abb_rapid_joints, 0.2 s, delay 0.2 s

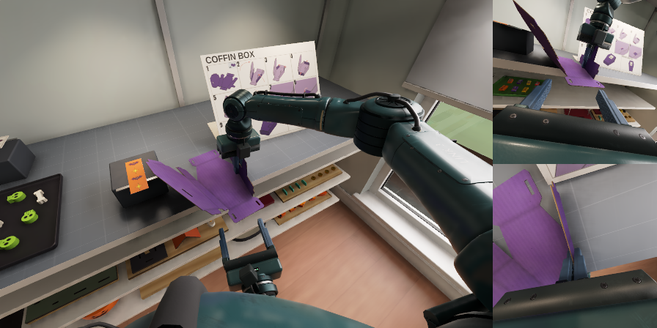R joints 83 20 -94 66 88 -80 -144, 563 -110 854, -1 4 -100, 17 -99 -4, 1. L joints 28 2 -98 93 -62 -98 -86, 371 -75 840, 100 1 0, 1 -100 2, 85. Torso joints 373. Base. Head -14 43. Camera 109 -20 1306, 71 -18 -68, -25 -97 0
T_ROB_R: MoveAbsJ [82.7,20.4,-94.2,66.1,88.4,-79.6,-143.8], vmax, fine, tool0;
T_ROB_R: g_MoveTo 1.1;
T_ROB_L: MoveAbsJ [27.5,1.9,-97.5,92.9,-62.3,-98.0,-86.1], vmax, fine, tool0;
T_ROB_L: g_MoveTo 85.2;
Set_torso [373.4];
Set_base [0.0,0.0,0.0];
Set_head [-14.3,43.1];

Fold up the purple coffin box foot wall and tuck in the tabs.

T_ROB_R: MoveAbsJ [82.5,20.4,-94.1,65.6,88.7,-79.8,-144.3], vmax, fine, tool0;
T_ROB_R: g_MoveTo 0.0;
T_ROB_L: MoveAbsJ [28.9,3.4,-95.4,89.6,-60.8,-94.5,-82.6], vmax, fine, tool0;
Set_base [0.2,0.0,0.0];
Set_head [-14.2,43.0];
